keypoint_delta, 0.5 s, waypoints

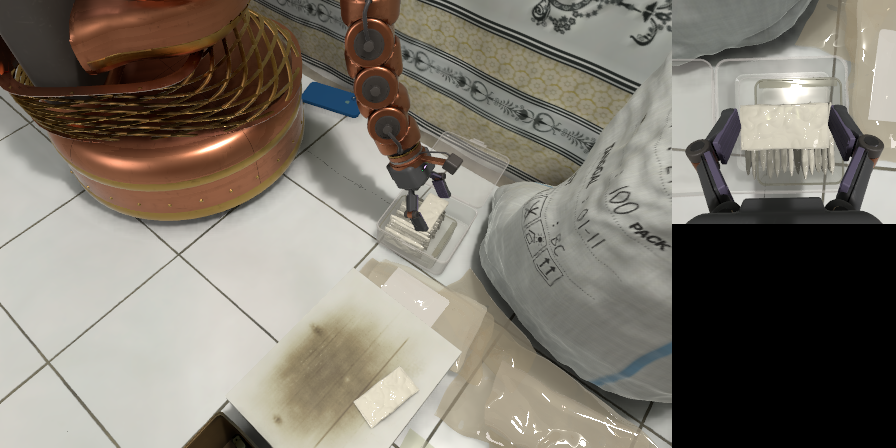R 192 750 538, 46 83 -31, -56 0 -83, 85. Camera 847, 0 83 56, 100 0 0

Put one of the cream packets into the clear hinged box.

R517528488496500492508500508
